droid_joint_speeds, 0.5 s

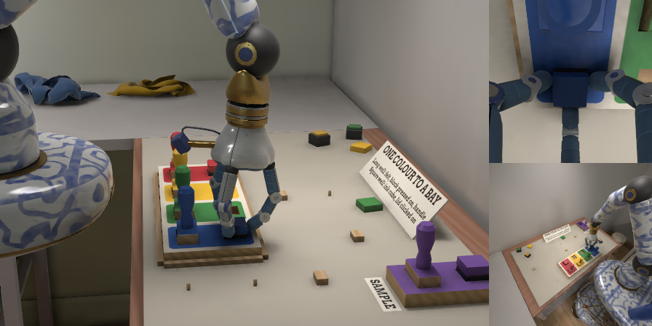R joints -9 33 -20 123 17 33 -84, 411 -59 56, -10 -2 -100, 49 87 -6, 37, tips 0 -29 146, 24 15 146, -19 11 145. Torso joints 530. Base. Camera 296 -1082 507, 12 94 -33, 99 -12 0

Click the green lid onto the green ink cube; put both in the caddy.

[-0.08, -0.06, -0.07, -0.03, -0.03, 0.10, 0.15, 0.68, 0.000, -0.003, 0.000, 0.003, 0.002, 0.000, -0.012, 0.006, 0.002, 0.000, 0.000, 0.000, 0.000]
